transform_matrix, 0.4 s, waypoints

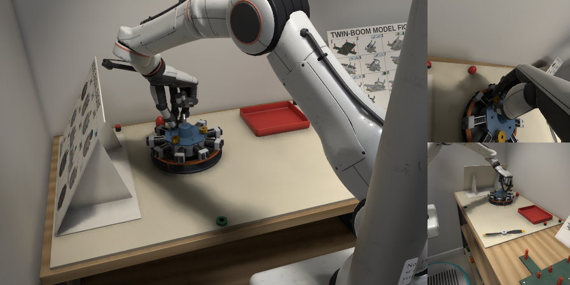R 747 198 101, -7 -7 -100, 71 -70 0, 12, tips 17 51 176, 34 82 178, 8 86 178, -14 57 86, -30 57 77. Base. Camera -248 370 628, 82 -24 -52, -29 -96 -2
matrix: 0.696 0.715 -0.069 0.747 0.712 -0.699 -0.069 0.198 -0.098 -0.002 -0.995 0.101; gripper: 0.012; thumb: 0.017 0.051 0.176; index: 0.034 0.082 0.178; middle: 0.008 0.086 0.178; ring: -0.014 0.057 0.086; little: -0.030 0.057 0.077
base: 0.000 0.000 0.000

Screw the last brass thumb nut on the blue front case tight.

matrix: 0.936 0.337 -0.098 0.748 0.336 -0.941 -0.032 0.197 -0.103 -0.003 -0.995 0.101; gripper: 0.000; thumb: 0.027 0.080 0.164; index: 0.031 0.069 0.172; middle: 0.007 0.070 0.171; ring: -0.014 0.058 0.080; little: -0.030 0.059 0.073
